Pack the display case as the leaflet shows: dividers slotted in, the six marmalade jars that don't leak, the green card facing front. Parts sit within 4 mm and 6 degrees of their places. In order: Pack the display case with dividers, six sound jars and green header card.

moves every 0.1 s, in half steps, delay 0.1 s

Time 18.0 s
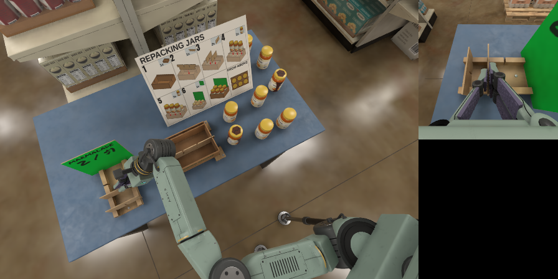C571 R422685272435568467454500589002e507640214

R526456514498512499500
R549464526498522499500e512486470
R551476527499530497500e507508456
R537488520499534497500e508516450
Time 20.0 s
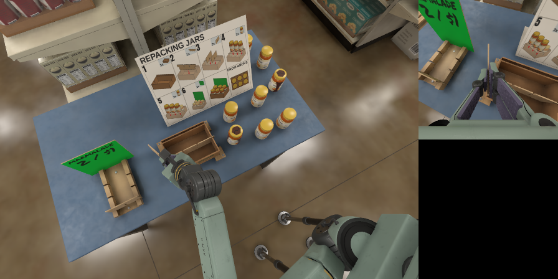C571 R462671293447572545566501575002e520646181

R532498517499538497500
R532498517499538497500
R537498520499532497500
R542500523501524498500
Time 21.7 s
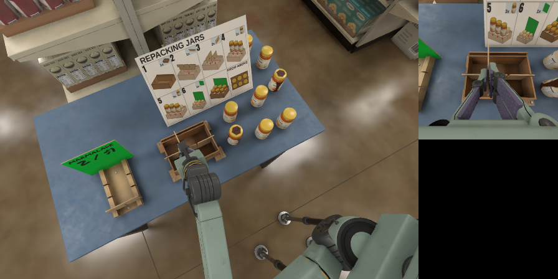C571 R475675302469573561589500546002e518655181

R503530495509500505500
R503536495509500505500
R502534496
R501534498502500501500
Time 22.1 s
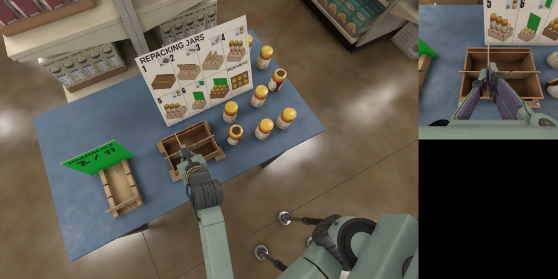C571 R476682301467569565589500546002e520662177

R501536498
R498536499
R500528500
R500518500
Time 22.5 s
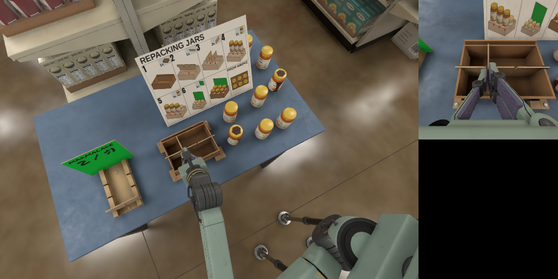C571 R476689301467568565589500546002e521666176

hold
R500504500
hold
hold
R500502500498500499512
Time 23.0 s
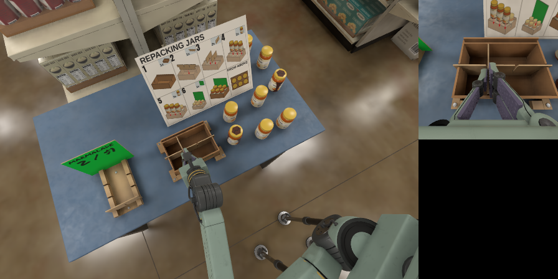C571 R476689301466568565589500546002e521667176

hold
hold
hold
hold
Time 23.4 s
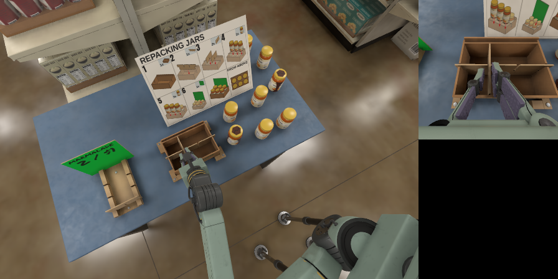C571 R476690301466568565589500546018e521666176

hold
R500480500
R500450500
R489436492500492500500
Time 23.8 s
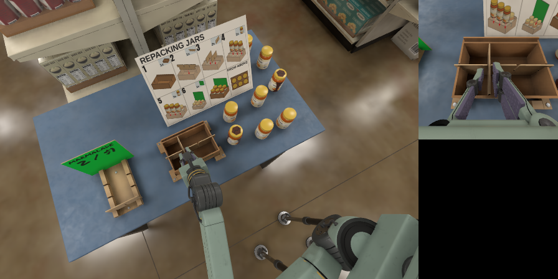C571 R476687301466568565589500546018e520664176

R468450474500478500500
R458472464500468500500
R464486470500464500500
R472492476502460501500
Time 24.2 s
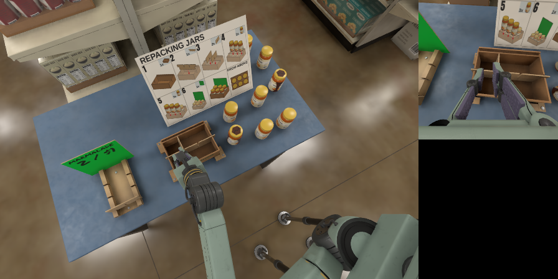C571 R471678297459568560582500557018e521658176

R476496478500460500500
R473498474500460500500
R471496473500460500500
R469496472500460500500
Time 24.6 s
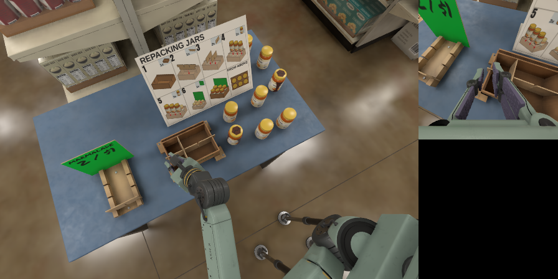C571 R465677291443568546563500578018e521652177

R468496471500460500500
R465498468500460500500
R465496468499460502500
R463496467499458502500
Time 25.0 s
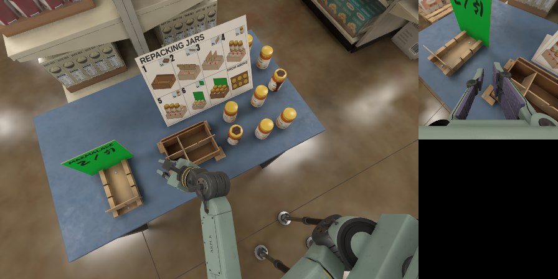C571 R457676284432568526536499593018e519646182

R465498468500460500500
R469500470500460500500
R469498470498460499500e487472536
R471498473498460499500
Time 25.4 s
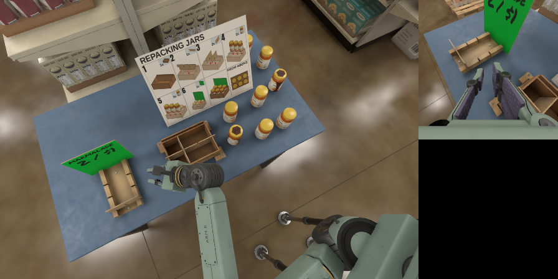C571 R451676278427568508511499599018e517643186

R475498475500460500500
R476502476499460502500
R478502477499460502500
R475502475500464500500
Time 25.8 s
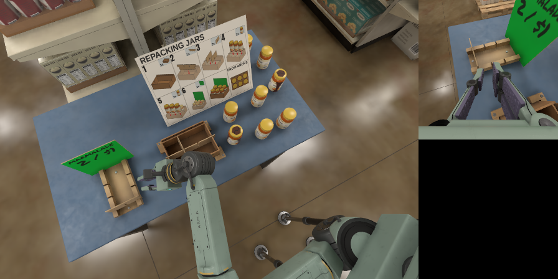C571 R445676273428568487482500598018e514639194

R467506469500468500500
R469512470500474500500
R479512480500480500500
R491508491500488500500
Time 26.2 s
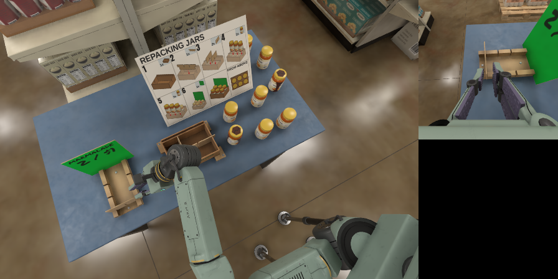C571 R439678266434569469458500591018e511639201

hold
hold
hold
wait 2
R481522490499500502496
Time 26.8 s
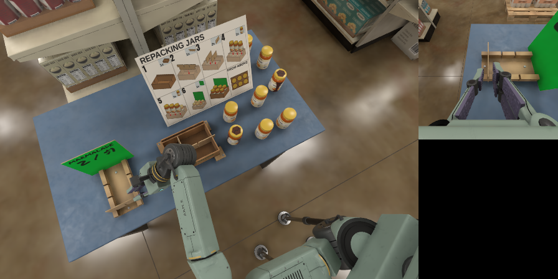C571 R438678266435569467455500589018e511639202

R461540479
R454548476
R462538482
R475526487
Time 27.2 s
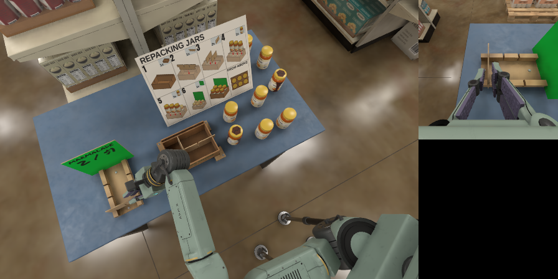C571 R432685263435568467454500589014e510643201

R484516492
R493510496
hold
R500500500
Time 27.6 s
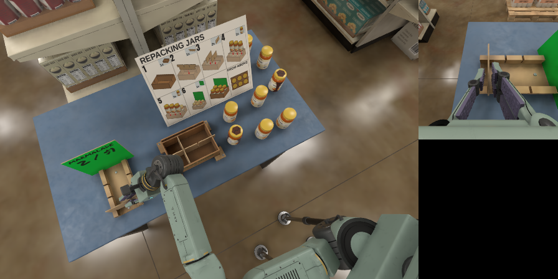C571 R428689261435568467455500589014e510645201

hold
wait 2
R500500500500500500486
hold
hold
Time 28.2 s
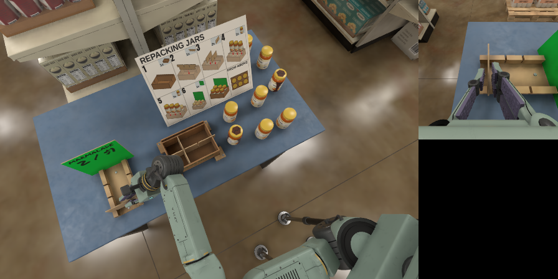C571 R428689261435568467455500589014e510645201

hold
hold
R500500500
hold
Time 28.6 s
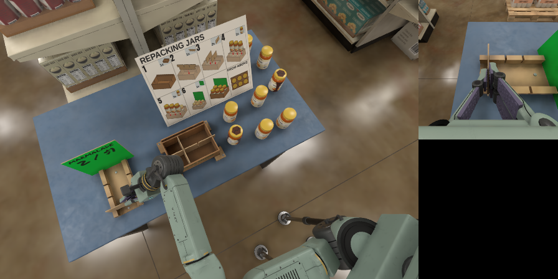C571 R428689261435568467455500589002e510645201

hold
R500492500
R500480500
R500464500
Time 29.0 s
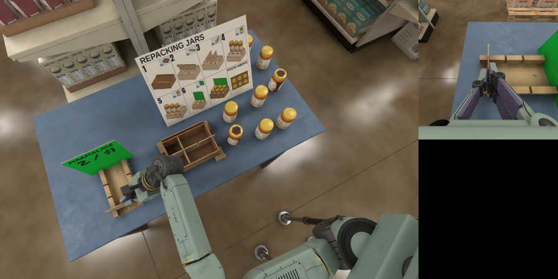C571 R428688261435568467455500589002e510645201

R500454500
R516450513498504499500
R545456535498512499500
R558470544500522500500
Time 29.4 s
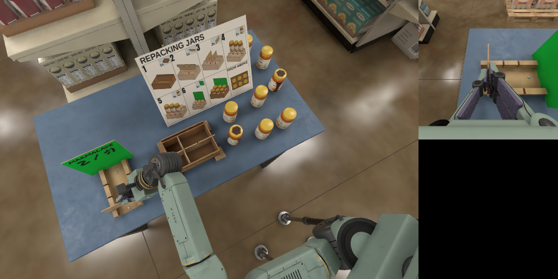C571 R429680261435568467456500590002e511641201

R548480537501530498500
R537490529500536496500
R533494527499538497500
R536494530499538497500
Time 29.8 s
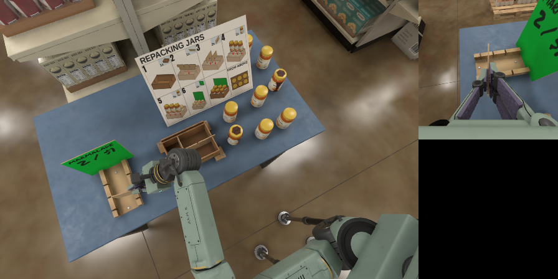C571 R439675269430569481474501597002e514638197

R539492532499538497500
R543492534499540497500
R545492535499538497500
R550492538501538498500
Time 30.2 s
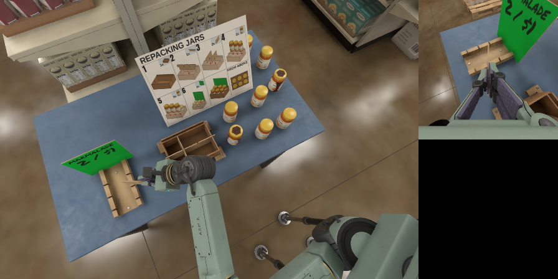C571 R449673277428570503505502600002e517639188

R553492542501538498500
R553492542499538497500
R554492543499540497500
R553492542499538497500
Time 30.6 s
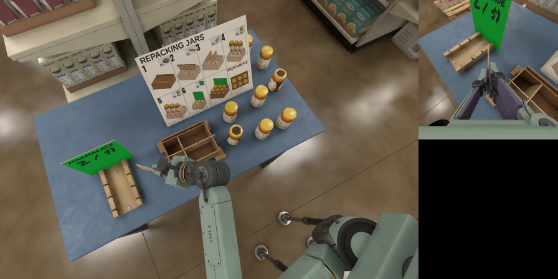C571 R460671285432571521532502595002e519641184

R554492540499540497500
R548494537499538497500
R546496533502538496500
R543496534502538496500
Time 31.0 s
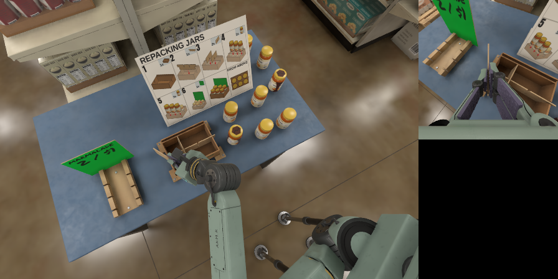C571 R469670293440571537554502584002e519644183

R540496531499540497500
R539498530499540497500
R537498529499540497500
R540502531499534497500
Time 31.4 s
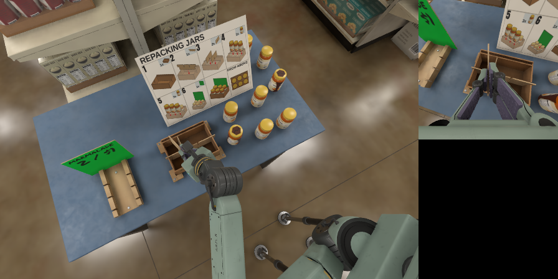C571 R479669300456573553578501563002e518650182

R550506538501526498500
R549510535500520500500
R533512522500514500500
R517512511501510498500
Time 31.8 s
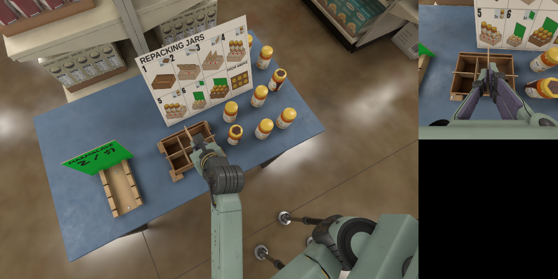C571 R487670306466573559587500549002e516652184

hold
hold
hold
hold
hold
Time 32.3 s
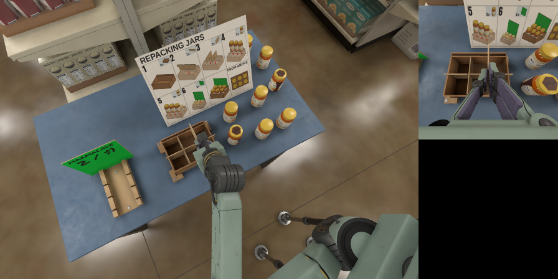C571 R489671308469573561589500545002e516654184

R499500506
R501502512
R500508509
R500514504499498502500
R499516502
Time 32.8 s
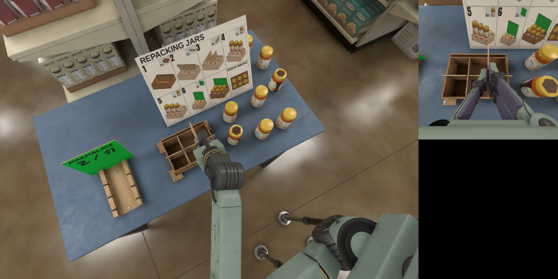C571 R489672309469573561589500545002e515654186

R499518502500500500500
R500522500502500501500
R501530498502500501500
R502538496504500502500
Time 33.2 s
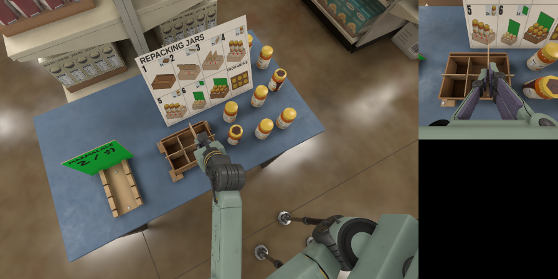C571 R489675309468571562589500546002e516656185

R502542496504500502500
R501542498502500501500
R498544499
R496548503497500496500
